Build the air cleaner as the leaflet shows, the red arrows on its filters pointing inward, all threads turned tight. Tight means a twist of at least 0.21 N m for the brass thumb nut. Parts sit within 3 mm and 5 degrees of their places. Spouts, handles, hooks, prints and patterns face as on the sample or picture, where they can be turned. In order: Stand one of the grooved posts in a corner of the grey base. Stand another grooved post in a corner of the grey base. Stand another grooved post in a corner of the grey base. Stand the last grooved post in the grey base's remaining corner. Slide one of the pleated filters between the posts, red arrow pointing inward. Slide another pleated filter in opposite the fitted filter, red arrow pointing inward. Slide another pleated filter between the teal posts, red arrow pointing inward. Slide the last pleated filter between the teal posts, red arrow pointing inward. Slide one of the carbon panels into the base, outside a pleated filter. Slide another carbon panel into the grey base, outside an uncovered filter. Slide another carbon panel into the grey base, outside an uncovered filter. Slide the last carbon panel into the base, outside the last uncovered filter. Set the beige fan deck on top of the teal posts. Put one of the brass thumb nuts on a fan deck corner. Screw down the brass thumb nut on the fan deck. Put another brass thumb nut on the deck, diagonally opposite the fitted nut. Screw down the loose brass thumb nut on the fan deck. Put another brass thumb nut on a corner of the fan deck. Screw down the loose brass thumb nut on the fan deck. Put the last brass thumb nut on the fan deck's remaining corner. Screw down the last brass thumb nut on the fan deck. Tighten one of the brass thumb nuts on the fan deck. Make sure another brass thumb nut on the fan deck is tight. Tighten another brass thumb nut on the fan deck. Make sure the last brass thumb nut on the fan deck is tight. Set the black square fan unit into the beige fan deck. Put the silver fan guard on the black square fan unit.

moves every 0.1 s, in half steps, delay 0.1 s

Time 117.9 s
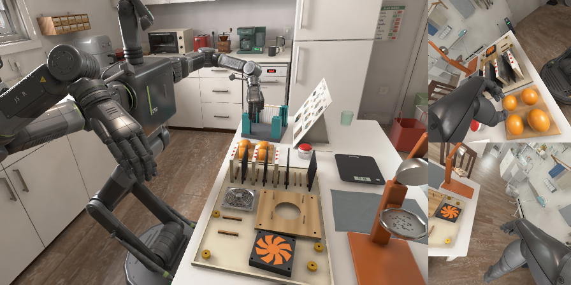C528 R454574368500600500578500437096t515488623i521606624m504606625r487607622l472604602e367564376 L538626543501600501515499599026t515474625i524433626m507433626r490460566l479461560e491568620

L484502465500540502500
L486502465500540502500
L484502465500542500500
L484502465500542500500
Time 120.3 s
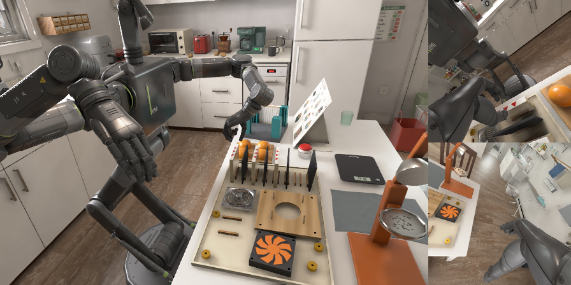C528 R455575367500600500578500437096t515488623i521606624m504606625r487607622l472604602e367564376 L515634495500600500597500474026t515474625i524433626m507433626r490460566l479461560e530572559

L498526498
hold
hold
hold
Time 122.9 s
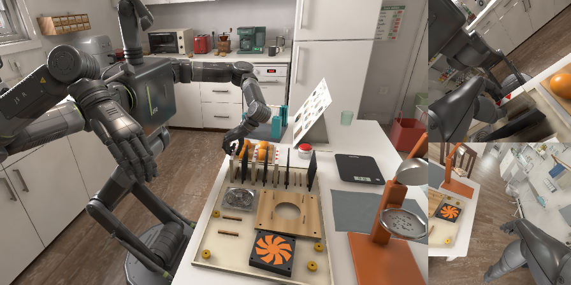C528 R455574367500600500578500437096t515488623i521606624m504606625r487607622l472604602e367564376 L515646496500600500596500474012t515468625i524440626m507441626r490460566l479461560e530578559

Lt501495498i500501499m499502498
Lt501490496i499502498m499503497r500499498l500499498
L500500500500500502500t502485495i499503498m499506497r500500497l501500497
Lt501487496i499505498r500500497l501500497
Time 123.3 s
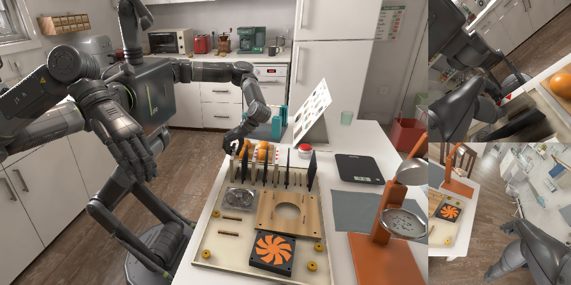C528 R455574367500600500578500437096t515488623i521606624m504606625r487607622l472604602e367564376 L515646496500600500596500474011t515466624i524440625m506441625r490460564l479461558e530578559

L502494502r500500497l501500497
L502472502t501489497r500500497e502480502
L502442502r500500497l500500498e503462505
L500414502r500500497l500500498
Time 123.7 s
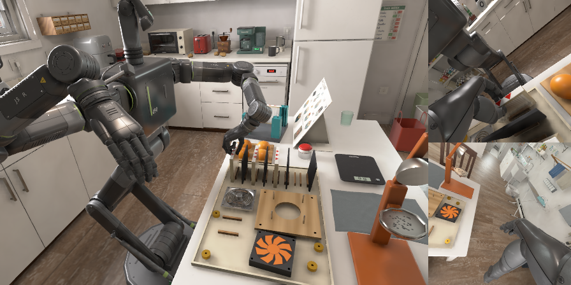C528 R455574367500600500578500437096t515488623i521606624m504606625r487607622l472604602e367564376 L515643496499600500596501474010t515466624i524441625m506441625r490460561l480461555e530575559

L501396504
L511390520500496500500r500499497l500499498
L520396538500492500500e492450543
L530418562500480500500e484458566
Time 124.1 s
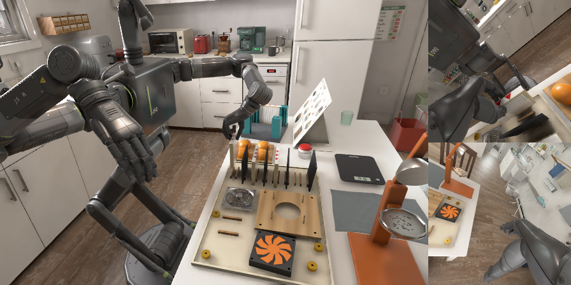C528 R455575367500600500578500437096t515488623i521606624m504606625r487607622l472604602e367564375 L517620499500600500597500476010t515466624i524441625m506441625r490459558l479460552e530565565

L537444576500470500500r499499499l500499499e475470585
Re498496502 L542464583500464502500e470484588
L541476580502460502500
L539482578502458500500r500499499l500499499
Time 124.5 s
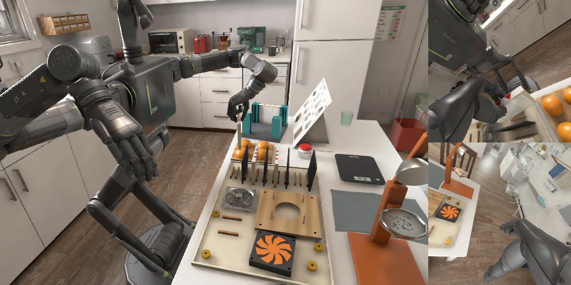C528 R455574368500600500578500437096t515488623i521606624m504606625r487607622l472604602e367564376 L523612513499600499600500496010t515466624i524441625m506441625r490459557l478459552e524561582

L541480576500458500500
L541484578500460500500
L541486580502460500500e458498564
L541486580502460500500e457496557
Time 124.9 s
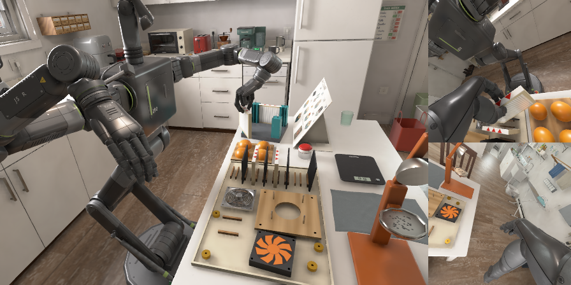C528 R455574368500600500578500437096t515488623i521606624m504606625r487607622l472604602e367564376 L531608528499600499597501525010t515466624i524441625m506441625r490458556l478458551e516562597

L541486578500460500500e458498554
L539486576500460500500
L539488578502460500500
L539486578502458500500
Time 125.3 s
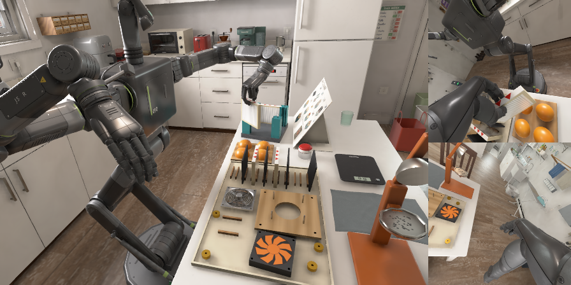C528 R455574368500600500578500437096t515488623i521606624m504606625r487607622l472604602e367564376 L539606544499600499586501551010t515466624i524441625m506441625r490458556l478458551e507562607

L541486576500460500500
L541486576500460498500t500488497r500499500
L541488578500460498500
L539492578502458500500
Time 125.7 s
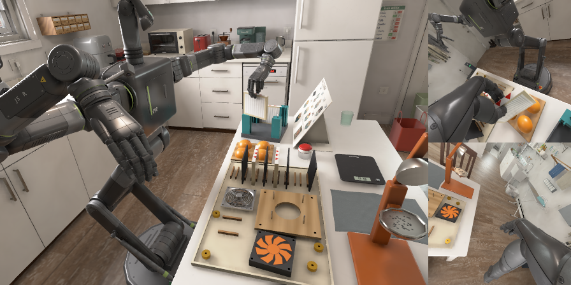C528 R455574368500600500578500437096t515488623i521606624m504606625r487607622l472604602e367564376 L547603560500600499568501574010t515466625i524441625m506441625r490457556l478458551e501563613

L539496576502460500500e481498515
L541504576502468500500e488498510
L540514574500476500500e495500505
L527528552e500506500
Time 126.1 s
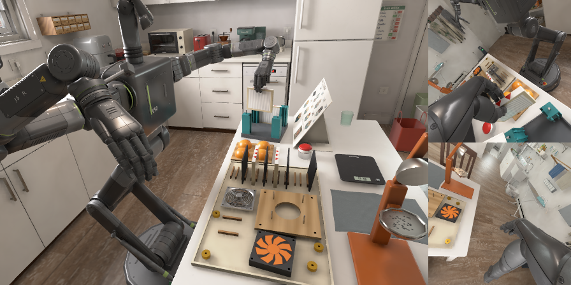C528 R455574368500600500578500437096t515488623i521606624m504606625r487607622l472604602e367564376 L555603576499600500547501588010t514466625i524441625m506441625r490457556l478458551e498563615

L514532523500496498500e502506500
L506522503502500498500
hold
L500500498
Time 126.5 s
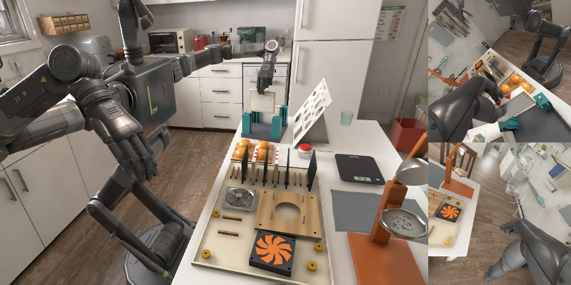C528 R455574368500600500578500437096t515488623i521606624m504606625r487607622l472604602e367564376 L558608581500600500543500590010t514466625i524441625m506441625r490457556l478458551e498564615

hold
hold
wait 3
L501498496
hold
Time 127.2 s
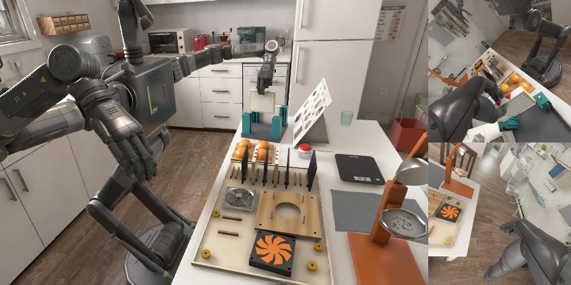C528 R455574368500600500578500437096t515488623i521606624m504606625r487607622l472604602e367564376 L558608581500600500543500590010t514466625i524441625m506441625r490457556l478458551e498564615

L503498496
hold
hold
hold
L502510500504500503500
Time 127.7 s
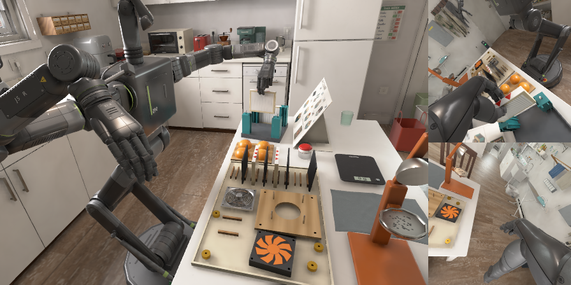C528 R455574368500600500578500437096t515488623i521606624m504606625r487607622l472604602e367564376 L558608581500600500543500590010t514466625i524441625m506441625r490457556l478458551e498564615

L504520501505500505500
L504518499
L502506498502500502500
hold
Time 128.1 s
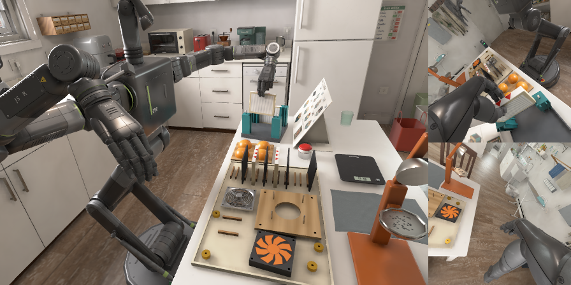C528 R455574368500600500578500437096t515488623i521606624m504606625r487607622l472604602e367564376 L558611581497600502543499590010t514466625i524441625m506441625r490457556l478458551e499564614

L500498500
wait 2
L502500500
L500502502
L500506502
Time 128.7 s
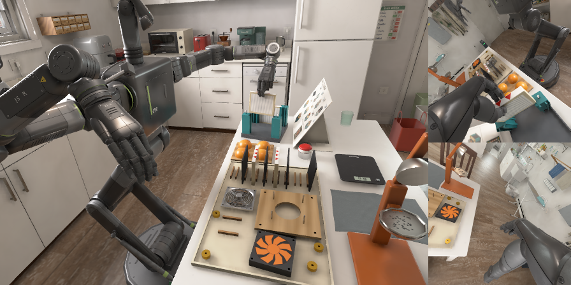C528 R455574368500600500578500437096t515488623i521606624m504606625r487607622l472604602e367564376 L558611581497600502543499590010t514466625i524441625m506441625r490457556l478458551e499565614

L500508500
L500510500
L500510498
L505506497
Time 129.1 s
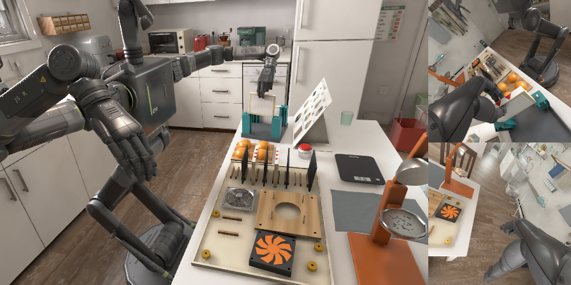C528 R455574368500600500578500437096t515488623i521606624m504606625r487607622l472604602e367564376 L558614581497600502543499590010t514466625i524441625m506441625r490457556l478458551e499565614

L509502495
L507504497
L502508498498498498500
L498510500
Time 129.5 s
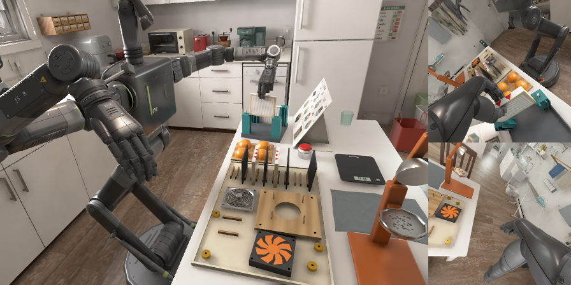C528 R455574368500600500578500437096t515488623i521606624m504606625r487607622l472604602e367564376 L559615581498600502543499590010t514466625i524441625m506441625r490457556l478458551e500565614

L496508501498500498500
L496508501
hold
L500500500500500498500
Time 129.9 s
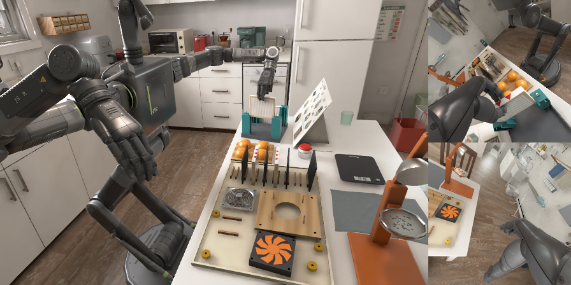C528 R455574368500600500578500437096t515488623i521606624m504606625r487607622l472604602e367564376 L558617581499600501543499590010t514466625i524441625m506441625r490457556l478458551e499566615

hold
hold
L498510500498500500500
L496522499498500498500
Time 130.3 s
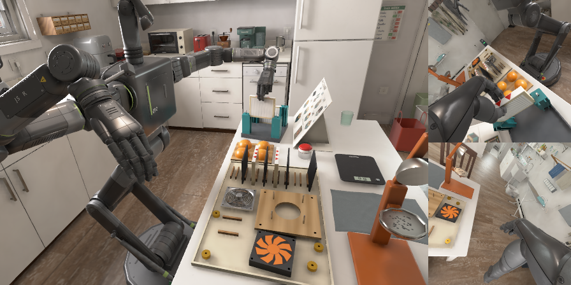C528 R455574368500600500578500437096t515488623i521606624m504606625r487607622l472604602e367564376 L558618581500600501543499590010t514466625i524441625m506441625r490457556l478458551e498566615

L496538499498500498500
L498550500
L500560500
L500564498
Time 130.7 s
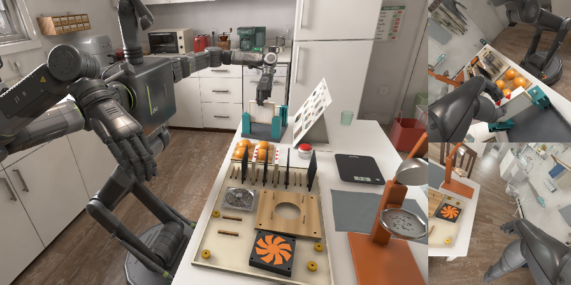C528 R454574368500600500578500437096t515488623i521606624m504606625r487607622l472604602e367564376 L557627581501600500543499590010t514466625i524441625m506441625r490457556l478458551e497568615

L500566498
L500562498e512506492
L500554498e512508492
L500540500e509504494
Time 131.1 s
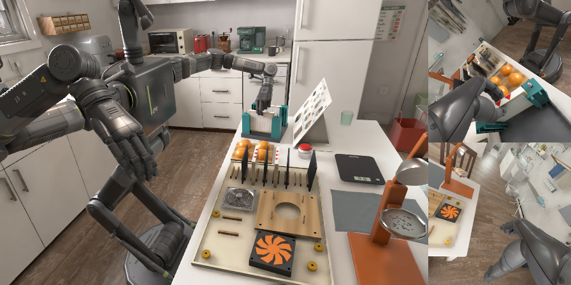C528 R455574368500600500578500437096t515488623i521606624m504606625r487607622l472604602e367564376 L557639581501600500543500590010t514466625i524441625m506441625r490457556l478458551e499570614

L500526500e505508497
L500512500
hold
hold
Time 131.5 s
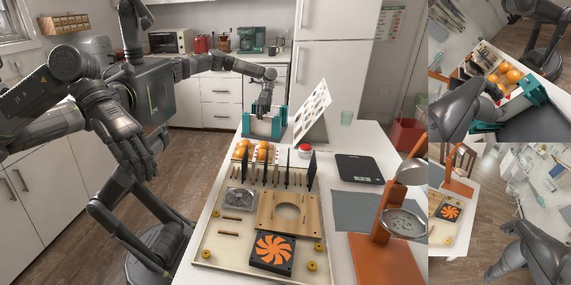C528 R455574368500600500578500437096t515488623i521606624m504606625r487607622l472604602e367564376 L557643581501600500543500590011t514467625i523441625m506441625r490457556l478458551e500572613

hold
Lt500494498i499503499m500503499
Lt501500500i500501500m500501500
Lt500501500i500499500m500499500
Lt500501500i500498500m500498500
Lt500502500i500497500m500497500
Lt500502500i500497500m500497500
L502498498t501506500i500494500m500494500r500501502l500501503
Li500496500r500502506
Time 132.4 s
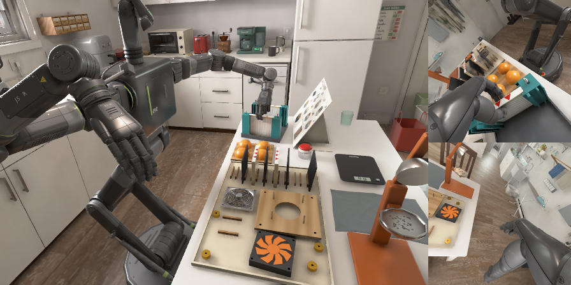C528 R455574368500600500578500437096t515488623i521606624m504606625r487607622l472604602e367564376 L557643581501600500543500590022t514472625i524435625m506435626r490458557l478459552e500572614

Li500497500r500501505l501502506
Lr500501503l500501503
Lt500500499r500500502l500500503
Lr500500502l500500502
Lr500500502
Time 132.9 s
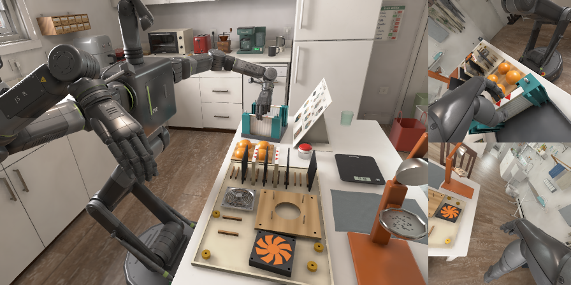C528 R455574368500600500578500437096t515488623i521606624m504606625r487607622l472604602e367564376 L557643581501600500543500590026t515474624i524433625m506433626r490459564l478460558e500571613

Lr500500502
Lr500500502l501500501
hold
L500484498r500501501
L500460498r500501501l500501501
L499436494
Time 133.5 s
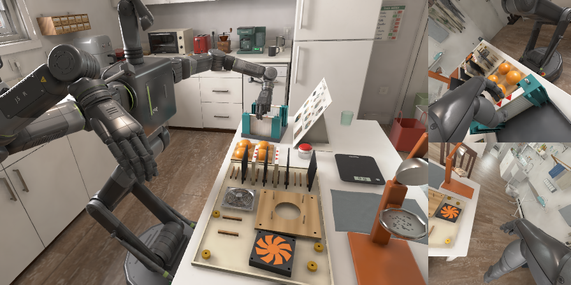C528 R455574368500600500578500437096t515488623i521606624m504606625r487607622l472604602e367564376 L557640581501600500543500590026t515474624i524433625m506433626r490460566l479460559e499571614

L497418483500496500500
L492422462500488500500
L487450437500476502500
L483476424500466502500
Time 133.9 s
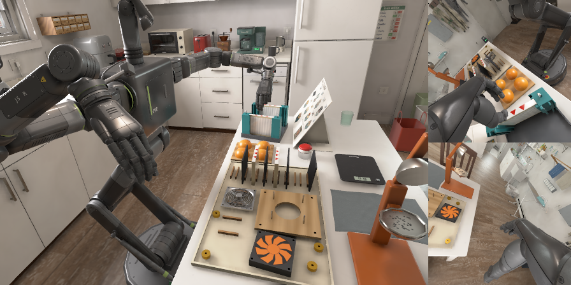C528 R454574368500600500578500437096t515488623i521606624m504606625r487607622l472604602e367564376 L555626574501600500535499594026t515474624i524433625m506433626r490460566l479461560e495568617

L485490426500462500500
L487496435498462500500
L487500437498460500500
L487500437498460500500
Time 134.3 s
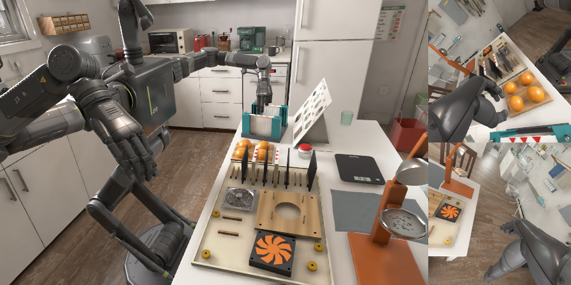C528 R454574368500600500578500437096t515488623i521606624m504606625r487607622l472604602e367564376 L552625560501600500509500600026t515474624i524433625m506433626r490460566l479461560e491568620

L487502435500460500500
L487502435500460502500
L487504435498460502500
L487504437498462500500e504492501
